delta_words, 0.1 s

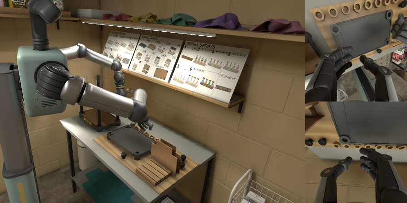R 10 676 1221, 39 87 31, -73 9 67, 18, tips 0 -19 145, 23 18 147, 0 17 147, -23 17 146. L -178 614 1362, 17 95 -28, 41 -32 -85, 17, tips 0 18 145, 23 -17 147, 0 -17 147, -23 -17 147. Base. Camera 1619, 2 37 93, 100 -6 0

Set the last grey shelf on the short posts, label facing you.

R left 9 down 11 near 20 tipnear 7 ccw 13 tipright 3 close 1t500501500i500500499m500501499r500499500 L right 3 down 20 away 13 tipaway 1 tipleft 1 open 1t500500500i500500500m500500500r500500500 B500500500
